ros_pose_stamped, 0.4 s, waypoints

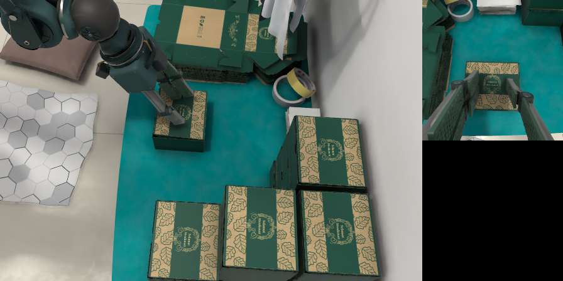R 943 -37 107, 43 -1 -90, -2 -100 0, 61. Camera 1010 -548 930, 2 46 -89, 100 3 3
pose: {position: {x: 0.9426, y: -0.0370, z: 0.1070}, orientation: {x: 0.975, y: -0.011, z: 0.223, w: 0.002}}
gripper: {position: 0.0607}

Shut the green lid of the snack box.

pose: {position: {x: 0.9426, y: -0.0370, z: 0.0980}, orientation: {x: 0.976, y: -0.011, z: 0.218, w: 0.002}}
